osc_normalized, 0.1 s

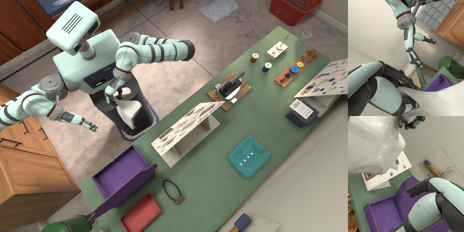R 358 -172 359, 5 3 -100, 82 57 6, 81, tips 13 -10 103, 18 89 104, 3 90 105. L 381 0 429, 26 -20 -95, -23 94 -26, 11, tips 11 -24 104, 23 -46 105, 4 -50 105. Base. Camera 797 52 1078, -33 16 -93, 54 84 -5

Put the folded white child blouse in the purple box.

[0.000, 0.000, 0.000, 0.000, 0.000, 0.000, -1.00, 0.000, 0.000, 0.000, 0.000, 0.000, 0.000, 0.000, 0.000, 0.000, 0.000, 0.000, 0.000, 0.000, 0.000, 0.000, 1.00, 0.007, 0.000, 0.000, 0.000, 0.000, 0.000, 0.000, 0.000, 0.000, 0.027, -0.187, 0.025]
